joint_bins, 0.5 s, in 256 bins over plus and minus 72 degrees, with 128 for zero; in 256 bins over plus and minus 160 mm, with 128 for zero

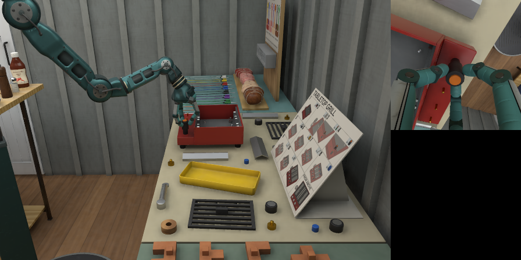R joints 12 30 80 -20 -75 -149, 577 -144 109, -1 1 -100, -72 70 1, 25, tips 0 -22 152, 18 10 152, -18 10 152. Torso joints 792. Base. Camera -117 -1259 627, 51 77 -39, 82 -57 -3

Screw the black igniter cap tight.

123 147 92 98 89 216 12 128 137 124 118 122 122 139 122 121 128 128 128 128
